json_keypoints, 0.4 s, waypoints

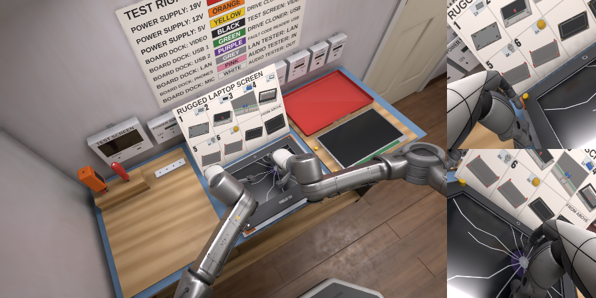R 676 -7 831, 2 0 -100, 100 -4 2, 34, tips 14 16 126, 16 85 127, 7 47 80, -11 43 71. L 720 207 863, -1 -1 -100, -100 0 1, 11, tips 16 -31 122, 18 -70 124, 7 -47 80, -11 -43 71. Base. Camera 335 300 1726, 51 -17 -85, -46 -88 -10
{"right": {"points": [674.6, -6.9, 951.4, 649.4, -5.5, 831.0, 703.6, -7.5, 831.9], "thumb": [13.6, 15.8, 125.7], "index": [16.2, 85.3, 126.6], "middle": [7.0, 47.0, 80.0], "ring": [-10.7, 43.4, 71.1]}, "left": {"points": [721.9, 208.0, 983.2, 704.8, 207.3, 863.4, 736.1, 207.3, 863.1], "thumb": [16.5, -31.1, 122.3], "index": [18.1, -70.4, 123.9], "middle": [7.0, -46.7, 80.0], "ring": [-10.7, -43.3, 71.4]}, "base": [0.0, 0.0, 0.000]}

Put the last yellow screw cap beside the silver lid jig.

{"right": {"points": [672.4, -7.5, 941.2, 646.3, -6.5, 820.4, 705.0, -8.7, 822.0], "thumb": [12.7, 11.5, 127.4], "index": [16.3, 85.2, 126.0], "middle": [7.1, 47.1, 79.6], "ring": [-10.7, 43.5, 70.8]}, "left": {"points": [775.5, 194.3, 963.1, 759.9, 193.4, 843.1, 791.3, 193.4, 843.1], "thumb": [16.7, -30.6, 122.3], "index": [18.0, -70.2, 123.9], "middle": [6.2, -46.8, 80.0], "ring": [-10.7, -43.5, 71.1]}}
